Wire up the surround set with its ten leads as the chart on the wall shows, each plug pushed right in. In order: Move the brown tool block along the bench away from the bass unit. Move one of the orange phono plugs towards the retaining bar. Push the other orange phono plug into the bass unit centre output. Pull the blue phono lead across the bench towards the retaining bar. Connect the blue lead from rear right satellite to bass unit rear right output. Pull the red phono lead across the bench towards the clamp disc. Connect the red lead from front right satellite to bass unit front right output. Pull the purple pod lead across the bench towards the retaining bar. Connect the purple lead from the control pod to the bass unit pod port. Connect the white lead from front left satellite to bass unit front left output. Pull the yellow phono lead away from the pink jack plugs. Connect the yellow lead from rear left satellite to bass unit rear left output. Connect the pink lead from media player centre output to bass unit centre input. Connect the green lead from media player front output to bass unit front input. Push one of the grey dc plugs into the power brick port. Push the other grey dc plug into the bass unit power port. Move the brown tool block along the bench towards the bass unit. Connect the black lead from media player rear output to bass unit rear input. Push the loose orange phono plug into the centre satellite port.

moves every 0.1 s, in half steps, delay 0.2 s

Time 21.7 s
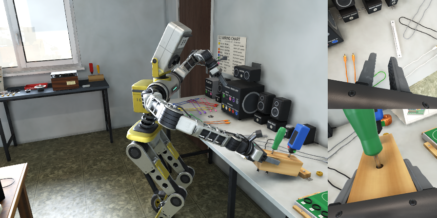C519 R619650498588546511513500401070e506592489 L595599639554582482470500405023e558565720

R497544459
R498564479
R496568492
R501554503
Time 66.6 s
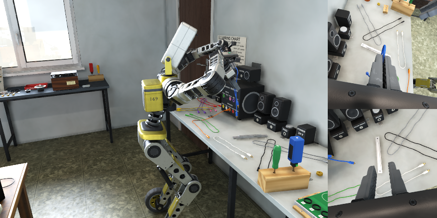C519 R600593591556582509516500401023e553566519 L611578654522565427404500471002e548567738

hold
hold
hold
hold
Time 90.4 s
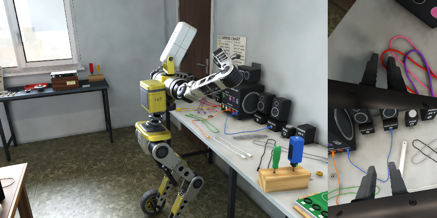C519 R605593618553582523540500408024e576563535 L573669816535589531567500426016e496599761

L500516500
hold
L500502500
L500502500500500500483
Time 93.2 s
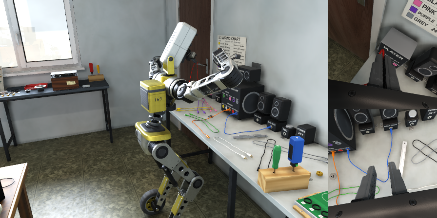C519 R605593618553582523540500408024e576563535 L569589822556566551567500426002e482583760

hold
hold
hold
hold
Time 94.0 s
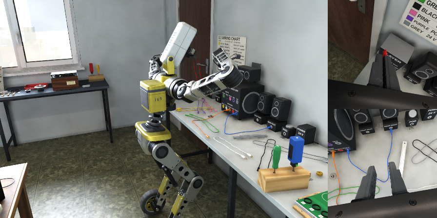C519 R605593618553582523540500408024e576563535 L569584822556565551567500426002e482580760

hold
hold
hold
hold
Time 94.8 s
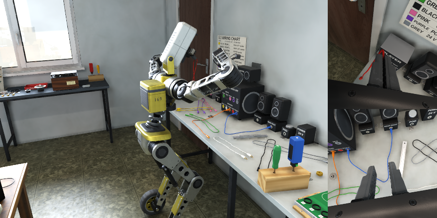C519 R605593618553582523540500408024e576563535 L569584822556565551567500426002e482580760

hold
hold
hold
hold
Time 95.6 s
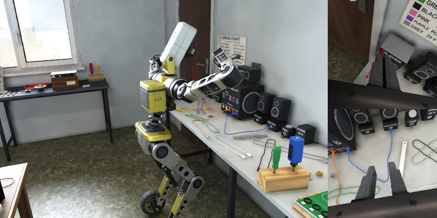C519 R605593618553582523540500408024e576563535 L569584822556565551567500426002e482580760

hold
hold
hold
hold
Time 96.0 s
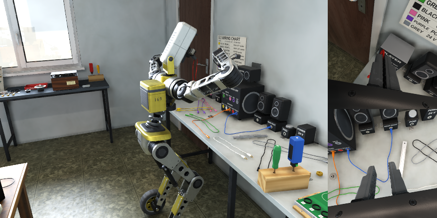C519 R605593618553582523540500408024e576563535 L569584822556565551567500426002e482580760

hold
hold
hold
hold
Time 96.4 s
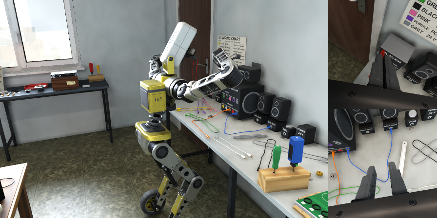C519 R605593618553582523540500408024e576563535 L569584822556565551567500426002e482580760

hold
hold
hold
hold
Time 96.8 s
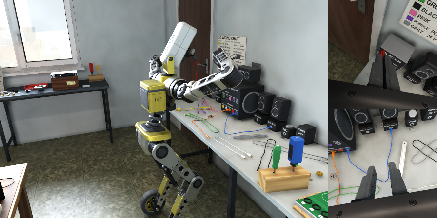C519 R605593618553582523540500408024e576563535 L569584822556565551567500426002e482580760

hold
hold
hold
hold
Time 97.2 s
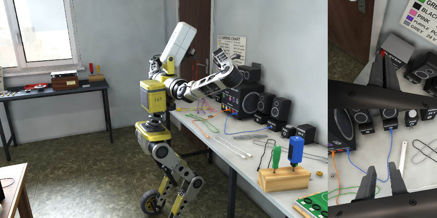C519 R605593618553582523540500408024e576563535 L569584822556565551567500426002e482580760

hold
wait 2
L492498455500514500500
L481498411500528500500
L474498397500532500500
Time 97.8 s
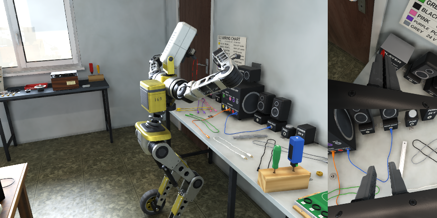C519 R606593618552582523540500408024e576563535 L569584821557565551566500425002e482580760

L477500396498534499500
L483500395498534499500
L484500394499534502500
L492498392499536502500
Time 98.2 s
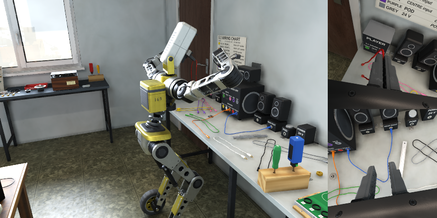C519 R606593618552582523540500408024e576563535 L564584799568564536547500412002e470586759

L502500392500536500500
L512500394500536500500
L519500396499536502500
L527500397499536502500
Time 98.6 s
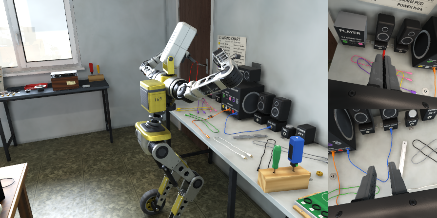C519 R605593618552582523540500408024e576563535 L563584776575564518522501403002e464590758

L535500400498536499500
L541498402498534499500
L544500404500534500500e533474506
L544500404500534500500
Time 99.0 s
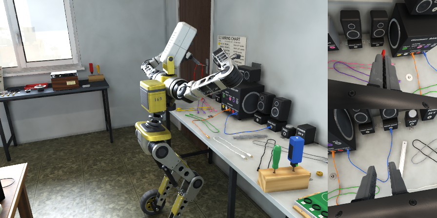C519 R605593618553582523540500408024e576563535 L569584754576564497496500400002e466589758

L543498406500532500500
L546500405500532500500
L546500405498534499500
L545500407498534499500e560470498
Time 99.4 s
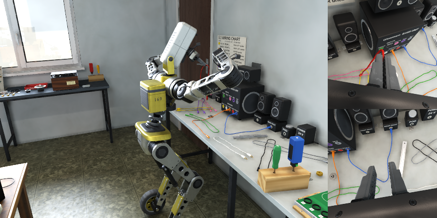C519 R605593618553582523540500408024e576563535 L579584733573565478471500404002e475583760

L545498407500532500500
L544498404500532500500
L546500405498532499500
L545500407498532499500
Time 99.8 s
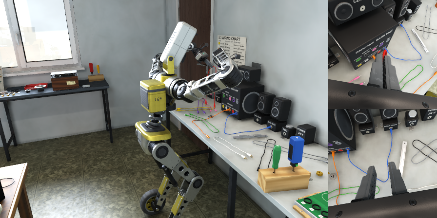C519 R605593618553582523540500408024e576563535 L589584712565565460448500415002e489576759

L543500406500534500500
L544500404501534498500e586484467
L542500412499530497500e578486464
L525500447498518499500
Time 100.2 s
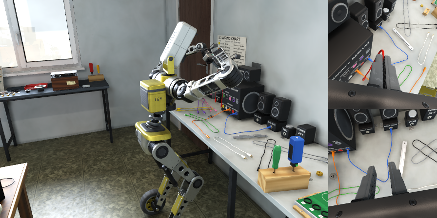C519 R605593618553582523540500408024e576563535 L599584691553565445428500431002e508573755

L507500483
hold
hold
hold
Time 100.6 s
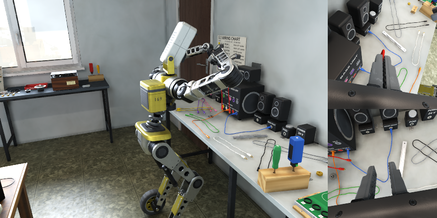C519 R605593618553582523540500408024e576563535 L603584681546564439421500439002e519571750

hold
B500500499
B500500491
B500500475
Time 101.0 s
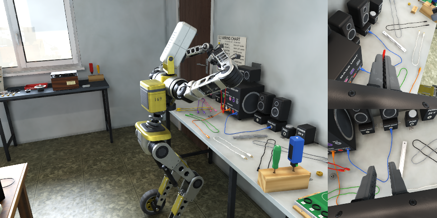C519 R605593618553582523540500408024e576563535 L603584681547564439421500439002e519571750

R499500497 L502500497 B500500457
B500500445
B500500441
B500500444
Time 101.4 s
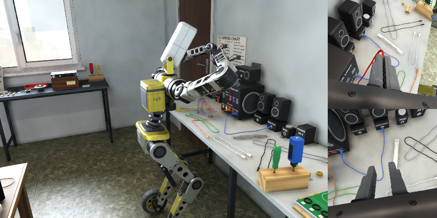C519 R604593608554582518531500405024e568563529 L607584671541564435415500447002e527571748

R500500500 B500500454
B500500470
hold
R501500503 L499498504
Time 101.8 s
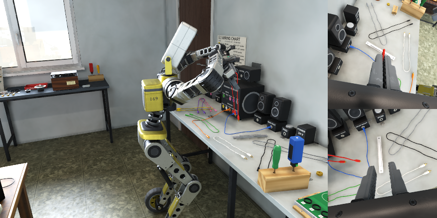C519 R599593591557582510516500401024e550563519 L612584653530564430408500461002e546571741

hold
hold
R500500500
hold
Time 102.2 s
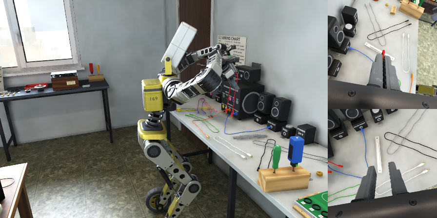C519 R599593591557582509516500401024e548563518 L612584653530564429408500461002e548571740

hold
hold
hold
hold
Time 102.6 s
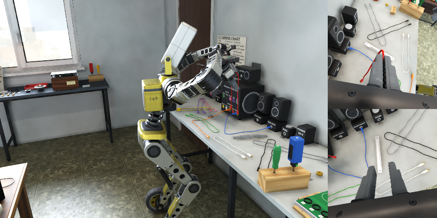C519 R599593591557582509516500401024e548563518 L612584653530564429408500461002e548571740

hold
L532508503
L563516504
L574522505
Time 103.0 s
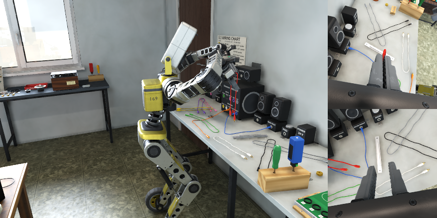C519 R598593591557582509516500401024e548563518 L613584653530564429408500461002e548571740

L573520504
L565526504
L557538503503500499500
L530552499
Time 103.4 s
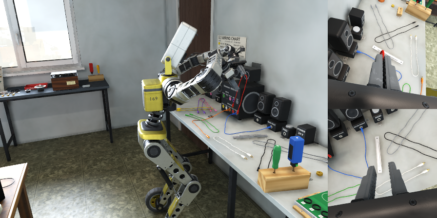C519 R599593591557582509516500401024e548563518 L629588654529564429408500462002e556574734

L502560494503500502500
L479562492504500501500
L462560488506500502500
L445556481507500505500e481500524
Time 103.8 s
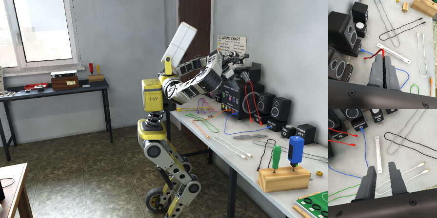C519 R599593591557582509516500401024e548563518 L633600653528566431408500462002e560579731

L434550476507500505500
L423544474508500503500
L417540472509500504500
L414538470509500504500
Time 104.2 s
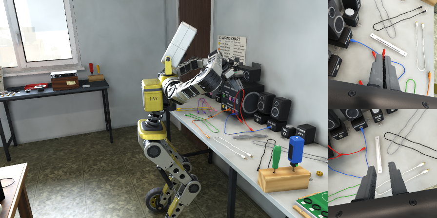C519 R599593591557582509516500401024e548563518 L621612648527570434408500462002e556580736

L416540471509500504500
L420546471509502504500e495478497
L426554473509502504500
L431564477511500505500
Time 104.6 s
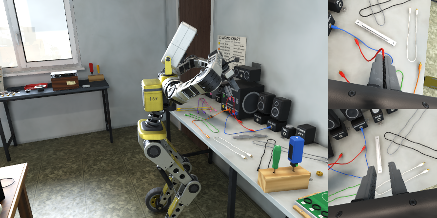C519 R599593591557582509516500401024e548563518 L602621642526575439408500461002e553577738

L437572478510500507500
L443578480509500504500
L445580481509500504500
L448580481511500505500
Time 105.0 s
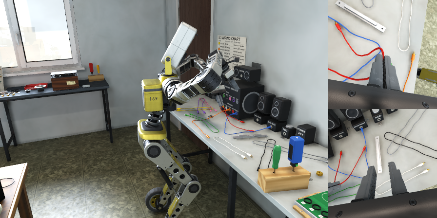C519 R599593591557582509516500401024e548563518 L588636637523580445407500462002e555574735

L451578483511500505500
L457574485509500504500e533536467
L463570487508498503500e529542469
L468566490506500502500e523546470
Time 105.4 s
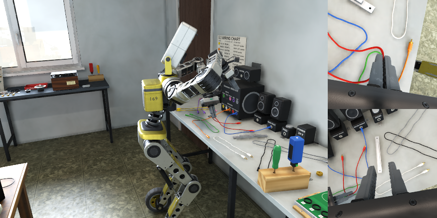C519 R599593591557582509516500401024e548563518 L576653633520585451407500462002e562579728

L474562492505500503500e519544476
L480558494505500503500
L485552494
L492530497503500499500
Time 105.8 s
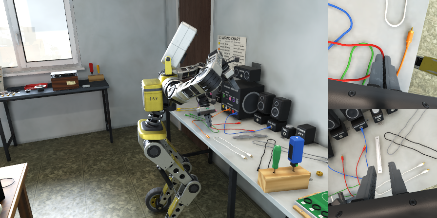C519 R599593591557582509516500401024e548563518 L570667631518588455408500462002e567589722

hold
hold
hold
L492480526
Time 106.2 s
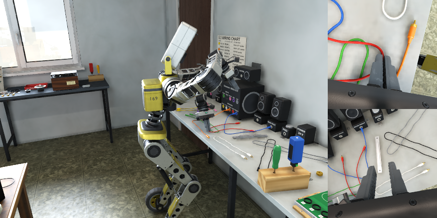C519 R599593591557582509516500401024e548563518 L568673630518588457408500462002e569595719

L484464552
L479472566e459466569
L478488570e453474565
L478500570e447486566
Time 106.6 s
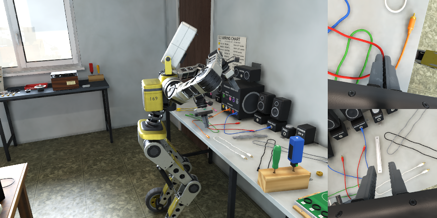C519 R599593591557582509516500401024e548563518 L566668638518588457408500462002e565592725

L479510566
L485524550e453524550
L489534534e464542534
L493524517
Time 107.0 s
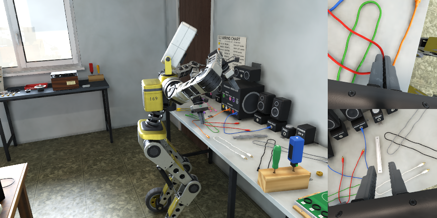C519 R598593591557582509516500401024e548563518 L562669652518588457407500462002e554589740

hold
hold
hold
Re500502500 L496496512500514500500e484492513
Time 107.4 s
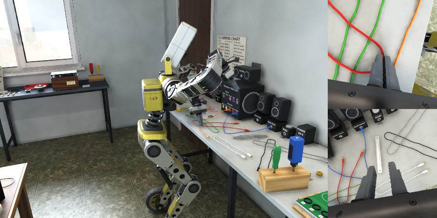C519 R599593591557582509516500401024e548563518 L560673655518588457407500462002e549594745

L491492523500528500500e467484526
L488494528500532500500e467480523
L488500528500534500500e470486518
L489504526500534500500e473492518
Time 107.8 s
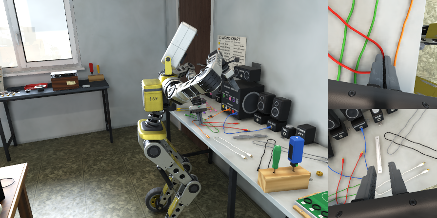C519 R599593591557582509516500401024e548563518 L559672659512588455403500475002e546592747

L489506526500532500534e475500515
L493504517500520500500e483504510
hold
hold
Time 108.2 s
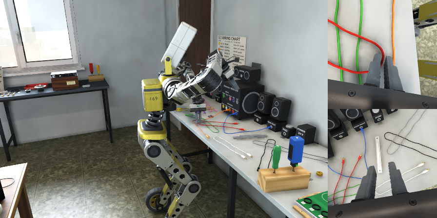C519 R599593591557582509516500401024e549563518 L557673664501588453400500498023e540590752

L502496501
L506470512e474496513
L515440525500498500500e450490523
L528430522500488500500e457476519
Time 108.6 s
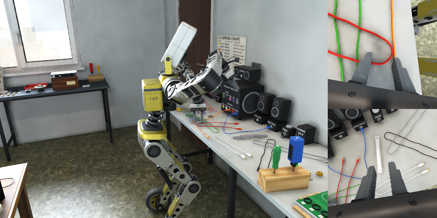C519 R599593591557582509516500401024e549563518 L557671665500588453400500499036e539591752

L544434514500478500500
L556442507500470500500
L558450504500468500500
L536468501500480500500
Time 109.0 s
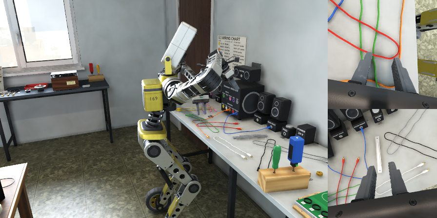C519 R599593591557582509516500401024e549563518 L564657669506588454401500487036e530586756

hold
hold
hold
hold
hold
